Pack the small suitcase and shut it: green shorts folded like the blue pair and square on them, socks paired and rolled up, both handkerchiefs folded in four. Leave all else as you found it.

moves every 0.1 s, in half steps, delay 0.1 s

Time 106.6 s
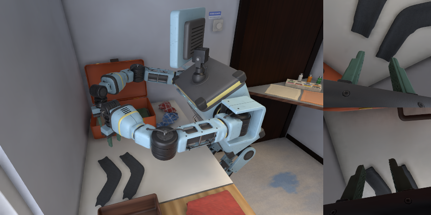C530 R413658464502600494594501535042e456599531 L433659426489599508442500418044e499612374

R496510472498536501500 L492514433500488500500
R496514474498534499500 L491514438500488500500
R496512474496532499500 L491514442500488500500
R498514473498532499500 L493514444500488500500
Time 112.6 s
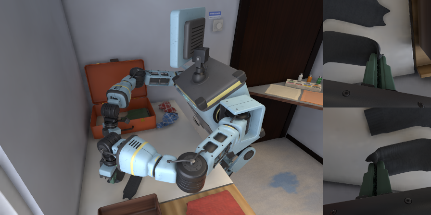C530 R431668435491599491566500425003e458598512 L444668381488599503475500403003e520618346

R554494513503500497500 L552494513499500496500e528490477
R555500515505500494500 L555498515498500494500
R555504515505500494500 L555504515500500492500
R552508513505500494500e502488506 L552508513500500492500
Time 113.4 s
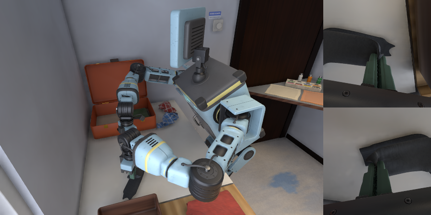C530 R450669440496600496566500425003e459594517 L463669385495600501475500403003e528618340

hold
hold
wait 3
R500508500 L500508500
R500516500 L500518500
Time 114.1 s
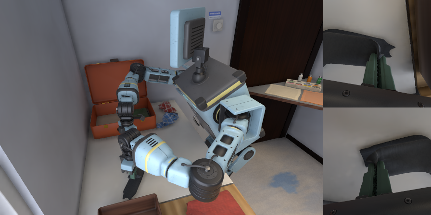C530 R450669440496600496566500425003e458594517 L463670385495600501475500403003e528618340

R498526499502500499500 L498526501
R498530499 L496530499499500498500
R496532499 L496532499
R493532498499500498500 L496532499
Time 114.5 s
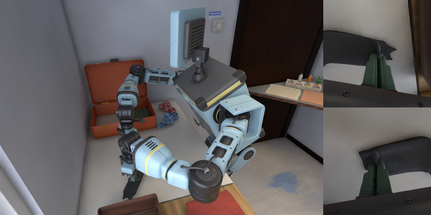C530 R449675440497600497566500425003e458598515 L462675385496600501475500403003e527621341

R493532498501500498500 L493532498
R493530498e500514485 L491530497499500498500
R489530497 L489530497e490504507
R486528496 L486528496
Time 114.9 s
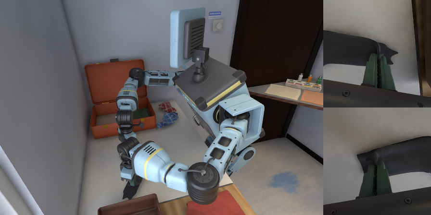C530 R448682440498600498566500425003e458602513 L461682385497600501475500403003e526623342

R484528496501500498500 L484526496499500498500
R484528496 L484528496
R484528496502500499500 L484528496
R487526498502500499500 L486528496498498499500
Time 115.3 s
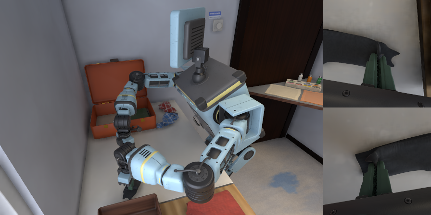C530 R444688439499600499566500425003e457607511 L457688384499600501475501403003e523626344

R491522497 L491522497
R493516498501500498500 L493516498499500498500
R498510499
hold
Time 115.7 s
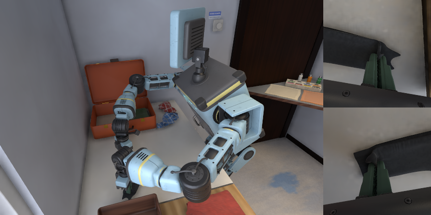C530 R442693438500600500566500425003e458610509 L455693384500600500475500403003e522627346

hold
L500500500
R498500501500500500523 L499500498500500500523
R492498509 L498500492
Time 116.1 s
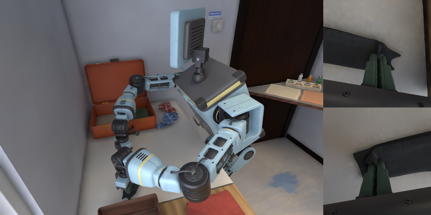C530 R442693438500600500566500425012e458610509 L455693384500600500475500403009e522627346

R486496517 L495496485
R480492523 L494492481
R477488526e496488522 L495486483
R482480518500504500500e498482515 L497476489
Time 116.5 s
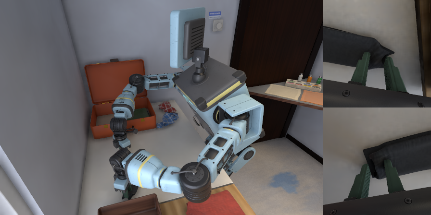C530 R439691443500600500566500425026e457609513 L454691380500600500475500403026e522627345

R492470507500508500500 L499466496
R502464499500510500500 L501462502
R505460494500510500500 L502462506
R506460492500510500500 L502462508
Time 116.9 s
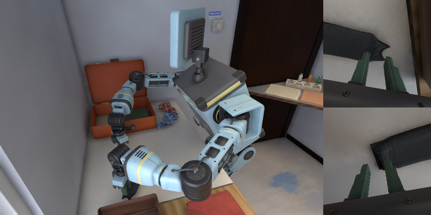C530 R438684443500600500561500421026e457604514 L454683380500600500475500403026e522623345

R506462492500508500500 L502464508
R506468492500506500500 L502470508
R505478494500504500500 L502478506
R503490497 L501490504
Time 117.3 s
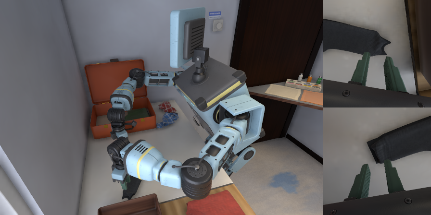C530 R439677442500600500557500418026e457601514 L455677382500600500475500403026e522621344

hold
L500500500
hold
L500496500500500500514
L505478503500502500500e501484498
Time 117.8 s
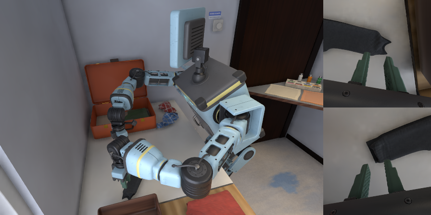C530 R439677441500600500557500418026e457601514 L455676382500600500475500403027e522621344

L513456509500506500500e505474494
L523434514500510500500e510468491
L532422517500512500500e512466490
R500498500 L543422518500514500500e519468486
